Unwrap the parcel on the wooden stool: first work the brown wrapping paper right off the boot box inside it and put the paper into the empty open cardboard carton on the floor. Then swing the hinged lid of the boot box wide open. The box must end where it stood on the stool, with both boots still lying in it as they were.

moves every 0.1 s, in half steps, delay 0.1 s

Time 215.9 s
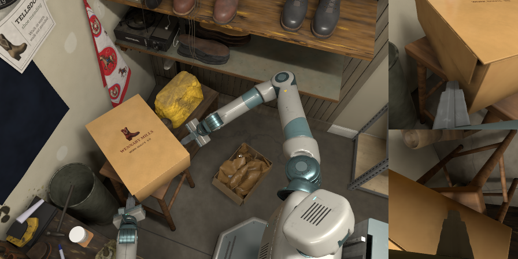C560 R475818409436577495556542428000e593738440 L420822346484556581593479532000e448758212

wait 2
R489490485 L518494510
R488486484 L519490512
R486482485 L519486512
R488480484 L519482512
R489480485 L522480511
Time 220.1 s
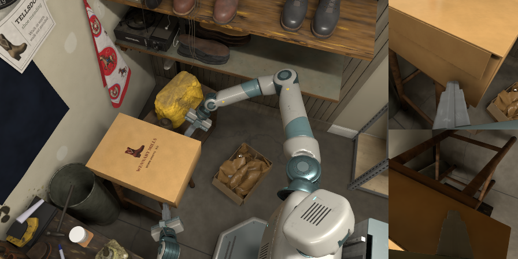C560 R479817414447576463584542465000e595735440 L461822334485556581593479531000e462780195

R508492509499500502500 L493494496506506502500e502498489
R511488515500502503500 L485490502514508512500e509506484
R515480519503506505500 L478484507523510520500
R522470527505508507500 L475484510529512525500
R528460535508512509500 L473480513532514528500
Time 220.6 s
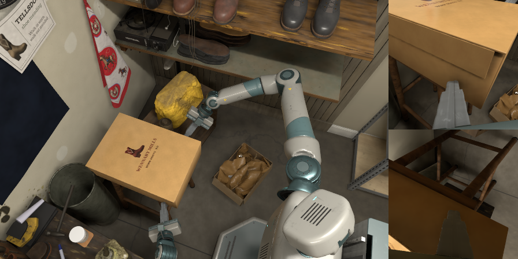C560 R481815417444575465582544464000e599733440 L458820335486546587596484524000e464782191

R534452546511514512500 L473478513530514529500
R539450550511516515500 L473474513527512527500
R545452552512518516500 L473470516524510524500
R552458556511520518500 L477466514520508517500
R558462559513522519500 L485460511
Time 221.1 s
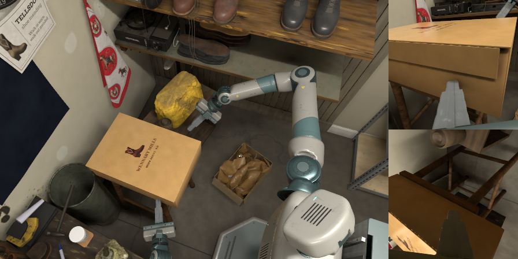C560 R491805429432570479571556458000e614728438 L452814338487526596599499514000e467785190

R565466562514522520500 L492456506506502505500
R569468564514522520500 L497452503
R569468561514522520500 L502450501
R568468559514522520500e577474469 L502450501
R560462553514522518500e566478470 L503448500
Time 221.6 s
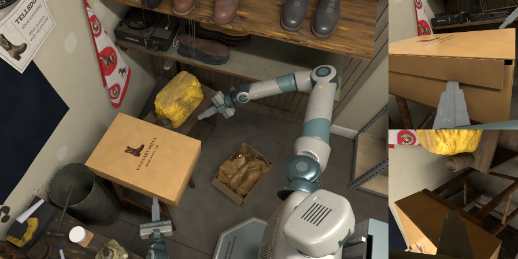C560 R503800441422562496557568454000e632721432 L451806339487524596599500513000e464781189

R548452542512520516500 L503444500
R531438525511518515500 L501438498
R516426506509514514500 L501436498
R502412494508512512500 L503432505e482474505
R495406488508510509500 L507432514e480476517
